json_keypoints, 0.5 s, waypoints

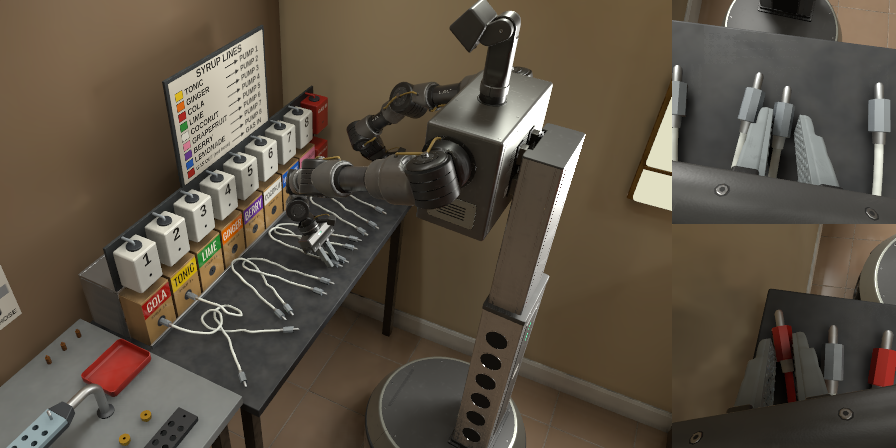R 442 -414 18, -54 -27 -80, -45 89 0, 17. L 435 78 19, -55 -8 -83, -1 100 -9, 21. Camera -325 1288 1295, 41 -67 -62, -84 -53 1
{"right": {"points": [506.4, -382.2, 113.6, 450.3, -430.9, 17.6, 433.8, -398.0, 17.6]}, "left": {"points": [500.4, 87.8, 118.5, 434.5, 98.4, 16.7, 434.8, 57.4, 20.6]}}

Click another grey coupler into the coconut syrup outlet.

{"right": {"points": [512.7, -381.2, 131.3, 452.9, -422.6, 35.4, 443.7, -404.3, 35.4]}, "left": {"points": [503.1, 82.3, 134.8, 437.1, 82.3, 34.1, 437.2, 62.4, 35.9]}}
